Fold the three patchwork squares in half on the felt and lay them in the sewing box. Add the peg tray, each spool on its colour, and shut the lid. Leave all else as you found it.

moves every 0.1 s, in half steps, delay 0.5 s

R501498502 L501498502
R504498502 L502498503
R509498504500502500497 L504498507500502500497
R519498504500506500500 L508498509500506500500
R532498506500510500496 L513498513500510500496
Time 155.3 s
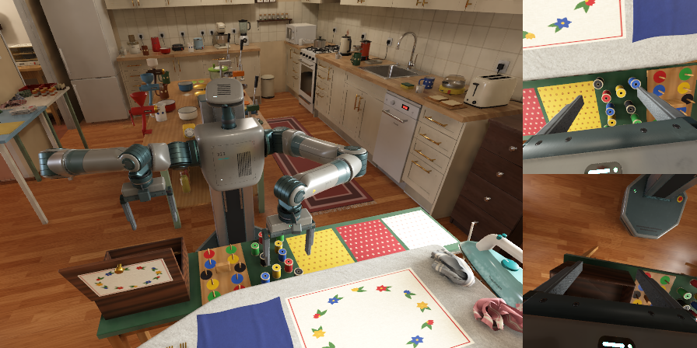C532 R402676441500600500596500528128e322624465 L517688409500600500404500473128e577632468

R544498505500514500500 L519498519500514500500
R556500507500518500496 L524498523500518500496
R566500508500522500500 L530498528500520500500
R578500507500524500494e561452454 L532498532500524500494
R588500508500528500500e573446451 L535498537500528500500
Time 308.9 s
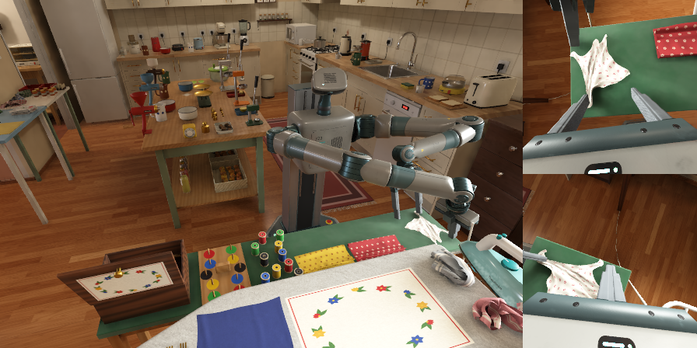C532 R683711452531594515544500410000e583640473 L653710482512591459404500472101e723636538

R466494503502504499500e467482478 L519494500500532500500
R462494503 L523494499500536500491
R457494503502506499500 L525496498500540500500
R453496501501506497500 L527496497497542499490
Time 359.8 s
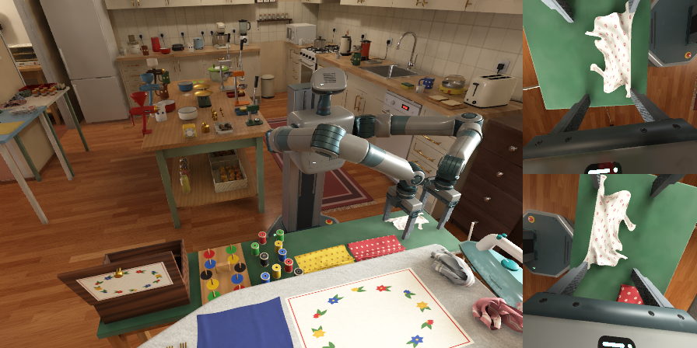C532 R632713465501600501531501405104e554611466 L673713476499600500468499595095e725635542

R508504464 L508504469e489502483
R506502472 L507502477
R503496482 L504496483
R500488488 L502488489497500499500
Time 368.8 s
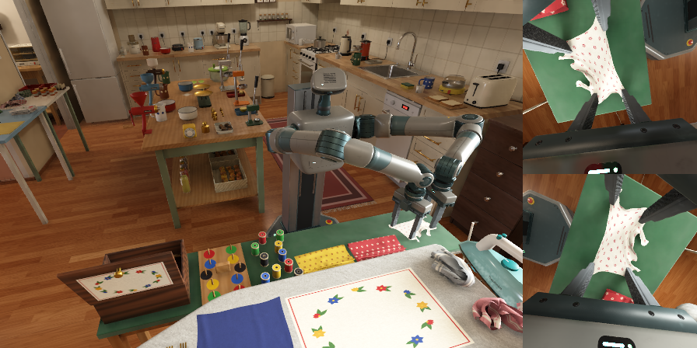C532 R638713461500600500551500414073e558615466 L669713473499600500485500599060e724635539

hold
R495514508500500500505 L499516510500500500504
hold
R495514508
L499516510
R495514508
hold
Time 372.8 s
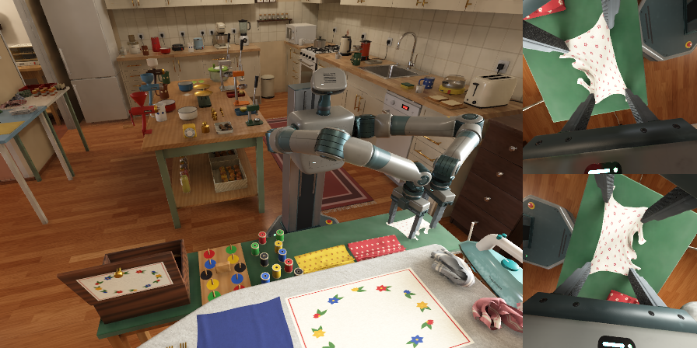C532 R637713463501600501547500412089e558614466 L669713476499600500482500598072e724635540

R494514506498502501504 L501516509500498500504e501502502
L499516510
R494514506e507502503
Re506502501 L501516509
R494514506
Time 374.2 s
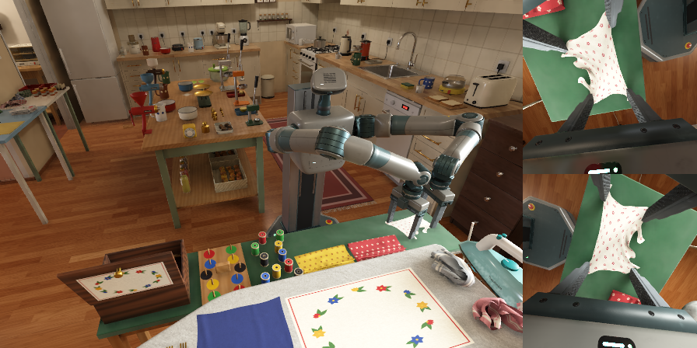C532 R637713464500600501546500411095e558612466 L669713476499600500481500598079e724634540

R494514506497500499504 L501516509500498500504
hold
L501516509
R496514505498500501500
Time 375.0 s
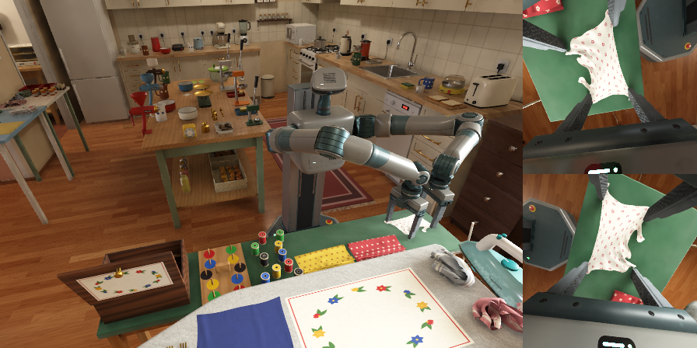C532 R636713465500600501545501411102e558612466 L669713477499600500481500598085e725634541

R495514508497502499504 L501516509502500499504
L502516511
R495514508
R494514506
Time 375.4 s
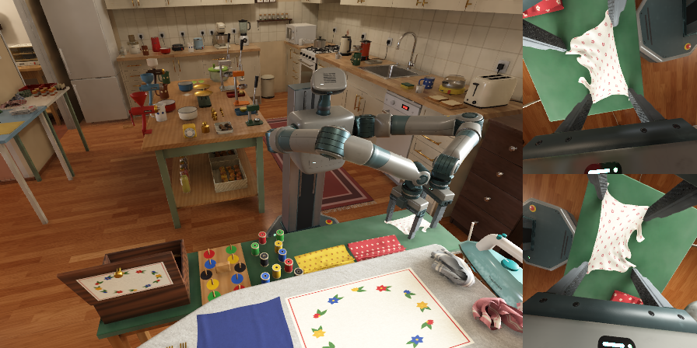C532 R636713465500600501545501411102e558612466 L669713477499600500481500598085e725634541

L501516509500498500500
hold
R494514506
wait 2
R496504505 L502506506
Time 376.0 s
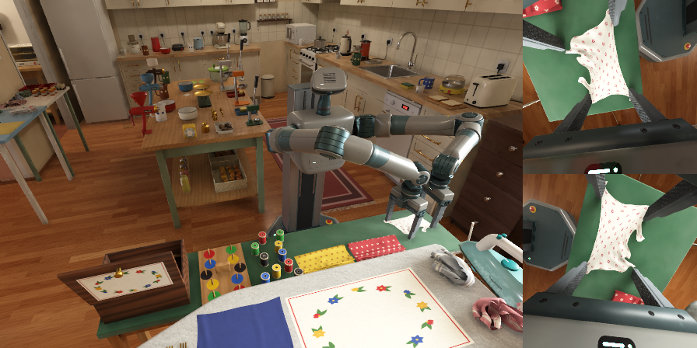C532 R636713465500600501544501410105e558612466 L669713478499600500481500598088e725634541

R496492505 L502496506
R497482502 L502484503
R497472502499500498490 L501474502500500500490
R493472507499504498490 L499474506
R485482514500506500470 L498482515500498500473
R478490526500512500500 L497490528500496500500
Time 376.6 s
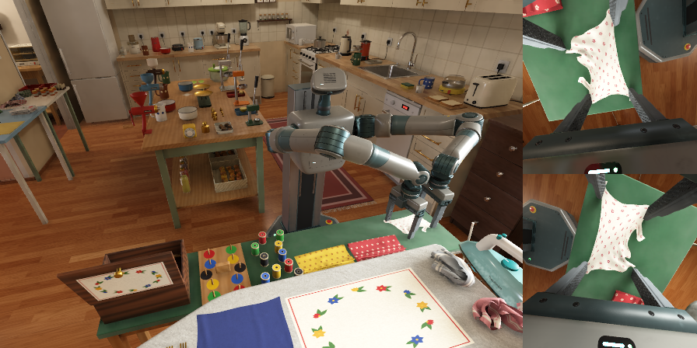C532 R636713465500600501544501410106e557612466 L669713478499600500480500598089e725634542

R473494536500516500460 L499494539500494500478
R470496545499520498472 L497494547499492498500
R468496546499520498484e490468514 L498496549499492498490
R472496542500516500500 L496496543
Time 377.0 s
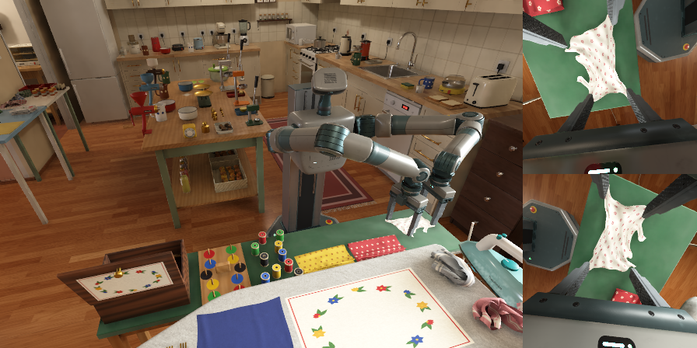C532 R636710466500600501543501410096e556610467 L669710479499600500480500598079e725633543

R477498531500512500500 L497498533500496500500
R486500519500508500500 L497500521
hold
hold
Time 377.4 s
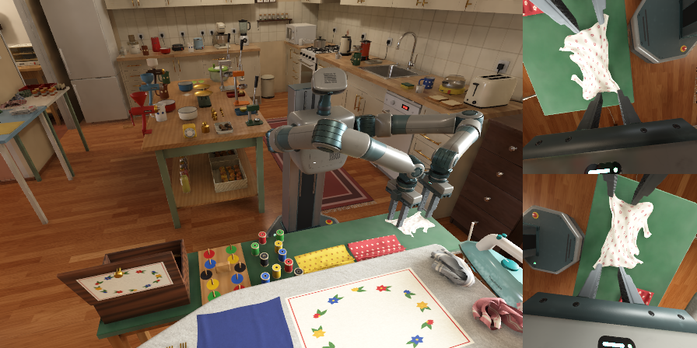C532 R632709471500600500536500407038e554606468 L669709484499600500477500597036e727633546

hold
L498498501
hold
hold
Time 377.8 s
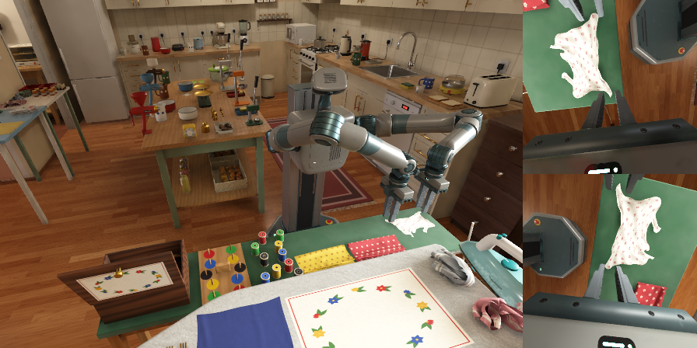C532 R629708476501600500528499404026e552601470 L669709489499600499474501597026e729633550

R498504504 L500504500
R498508504 L502508499
R496514505 L503514498e502504499
R496518505 L503516498e502506499
R496518505 L502516499e501506497
R497514502 L500514500e501508497
R497510502 L499510503e498502497
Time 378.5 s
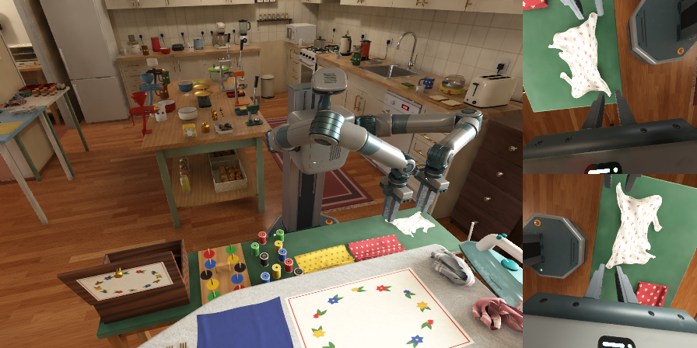C532 R628709477501600500528500404026e552601470 L669709490499600499474501597026e729633550

R498508501 L498506501e497502495
L498502501e498502497
Le501506497
hold
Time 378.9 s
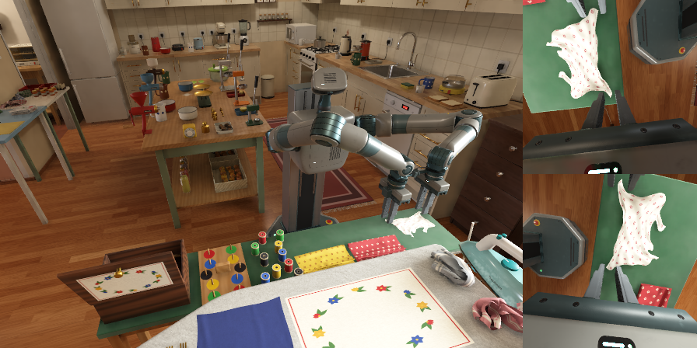C532 R628711477501600500528500404026e553602470 L670711489499600499474501597026e729634550

R498500501500500500497
hold
hold
R498500501500500500496 L498500501502500499493
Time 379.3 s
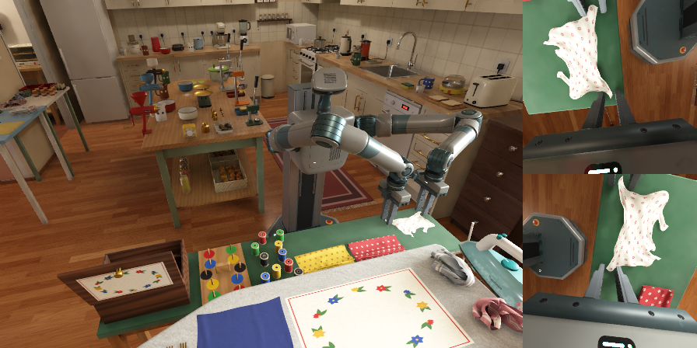C532 R628713477501600500528500404026e554603470 L670713489499600499474501597025e729634550

hold
hold
L498500501500500500500
R497500502500500500494 L498500501500500500494
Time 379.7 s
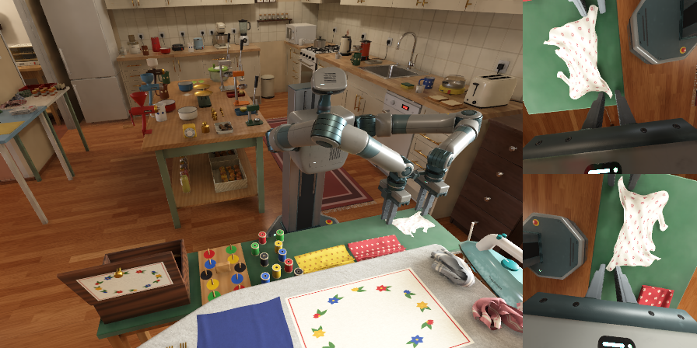C532 R628713477501600500528499404023e554603470 L670713489499600499474501597025e729635550

hold
R497500502500500500495 L498500501500500500495
R498500501
R498500501500500500495 L498500501500500500495
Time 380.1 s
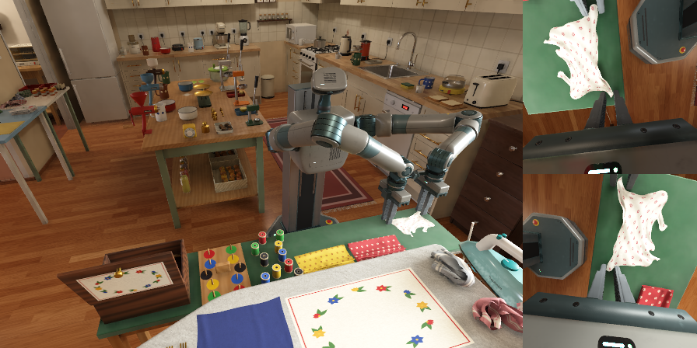C532 R628713477501600500528499404019e554603470 L670713489499600500474500597019e729634550

hold
hold
hold
hold
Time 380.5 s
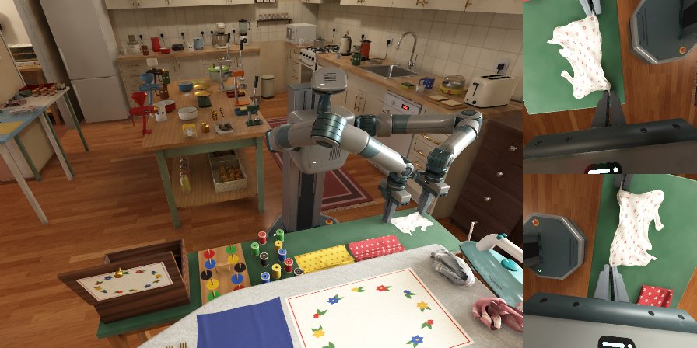C532 R628713477501600499528499404006e554602470 L670713489499600499474500597005e729635550

R497500499
R497498499
hold
L498498501
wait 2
R500482500 L497482499500498500500
R500464500 L498464497
R502440499 L497440495500496500500
R502424499 L498424494
R501412494497500499500 L499414491496498498500
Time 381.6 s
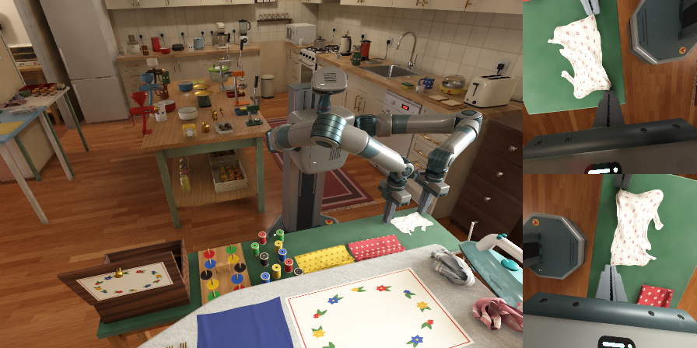C532 R628713477501600500528499404002e554603470 L670713489499600500474500597002e729635550

R500406493492500498500 L502406489491500496500e493456511
R500398488482500495500e481436541 L503398486482500495500e494452520
R502388485474500493500e479422553 L504388483474500493500e497450528
R503380482466500491500e480412565 L504380481467498490500e498454534
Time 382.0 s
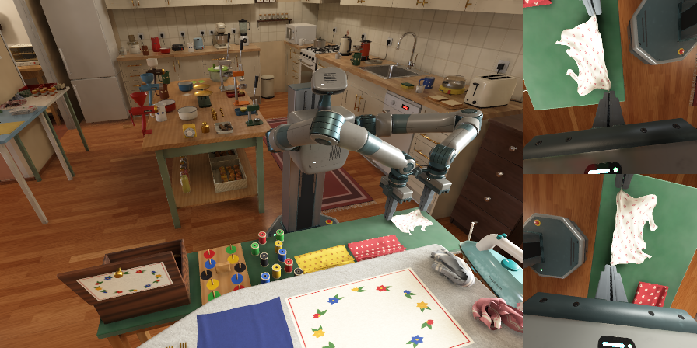C532 R628707477501600500528499404002e553601470 L670707488499600499473500596002e729633550

R503376479460500490500e480412572 L506378480462498489500e500456538
R504378476459500488500e480416577 L505378478459500488500
R505382478459500488500 L505384478458500486500
R503394479460500490500 L504392481459500488500
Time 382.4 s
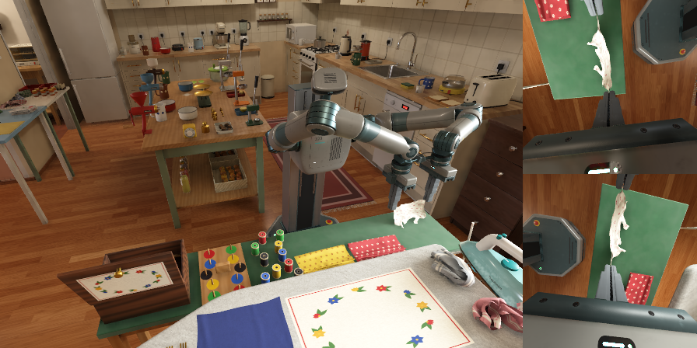C532 R629692475502600494527493404002e549593474 L671692486501600494473506596002e728626552

R503406482463500490500 L504406481463500490500
R501428487471500492500 L503428486471500492500
R501448490480500494500 L501448490480500494500
R501470494488500496500 L498470494
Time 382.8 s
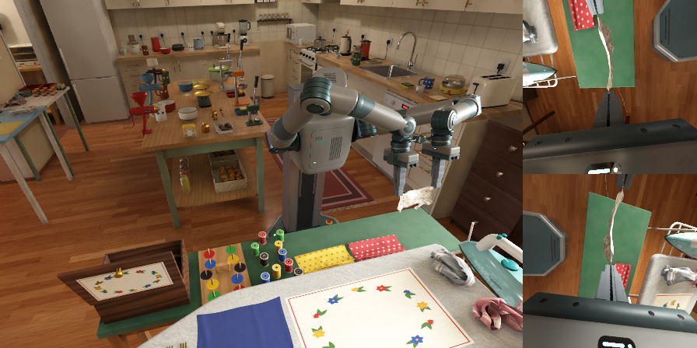C532 R630672471508596473526472408002e545578485 L672672483507596473473528592002e728618559

hold
L497492499497500499500
hold
R497498502
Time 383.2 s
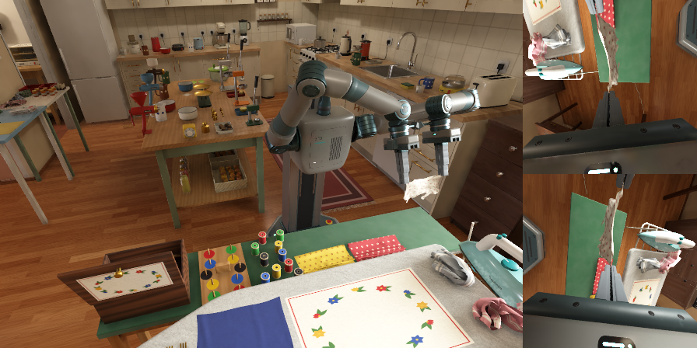C532 R631658468513588455524453415002e542568497 L673658480512588455475547585002e728614564

hold
hold
hold
R496498500
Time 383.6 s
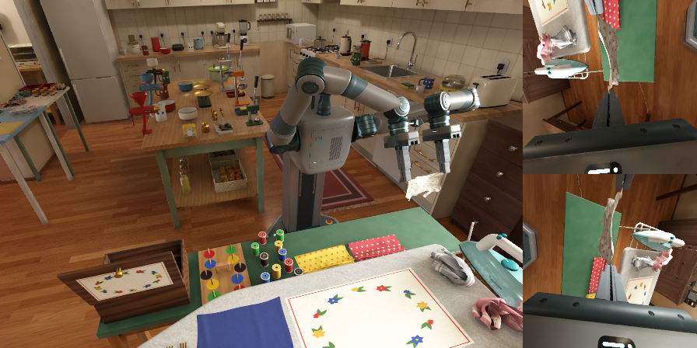C532 R631655467514587452524450417002e541566499 L673655479513587452476550583002e728614565

hold
hold
hold
hold
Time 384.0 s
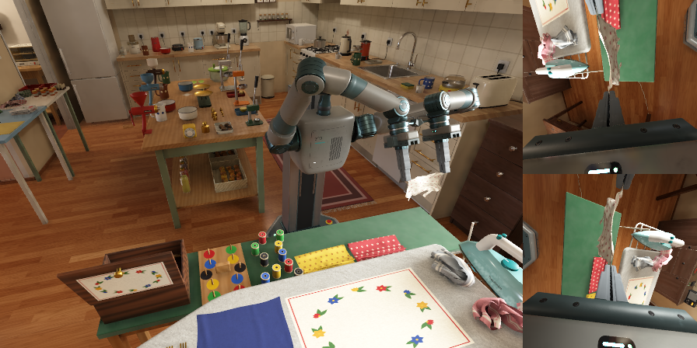C532 R631655468514587452524450417002e541566499 L673655479513587452476550583002e728614565

R497498502 L499498503
R494498502
R493498500 L502498503
R491498501 L504498502
R493498500 L504498502
R493498500
hold
L499498503
hold
